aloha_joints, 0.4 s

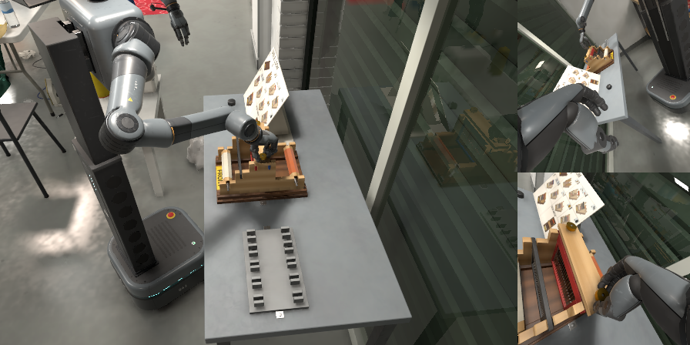R joints -56 54 20 130 54 -37 2, 317 -466 210, 0 0 -100, 100 8 0, 23, tips 17 26 124, 25 65 125, 6 65 125, -13 40 66. L joints 34 73 -40 73 122 -83 -104, 517 415 247, 8 -9 -99, 16 98 -7, 52, tips 17 -12 124, 27 -81 125, 6 -81 125, -13 -40 66. Torso joints 850. Base. Camera -321 -1236 1105, 45 56 -70, 78 -63 0
[0.598, 1.268, -0.692, 1.276, 2.137, -1.441, -1.807, 0.54, 0.017, -0.012, 0.124, 0.027, -0.081, 0.125, 0.006, -0.081, 0.125, -0.013, -0.040, 0.066, -0.978, 0.949, 0.341, 2.262, 0.934, -0.651, 0.044, 0.24, 0.017, 0.026, 0.124, 0.025, 0.065, 0.125, 0.006, 0.065, 0.125, -0.013, 0.040, 0.066, 0.850, 0.000, 0.000, 0.000]

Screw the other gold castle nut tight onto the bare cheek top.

[0.601, 1.264, -0.693, 1.271, 2.134, -1.442, -1.807, 0.54, 0.017, -0.013, 0.124, 0.027, -0.081, 0.125, 0.006, -0.081, 0.125, -0.013, -0.040, 0.066, -0.768, 0.500, 0.191, 2.322, 0.167, -1.056, 0.716, 0.03, 0.020, 0.050, 0.115, 0.024, 0.053, 0.121, 0.006, 0.055, 0.119, -0.013, 0.040, 0.063, 0.850, 0.000, 0.000, 0.000]
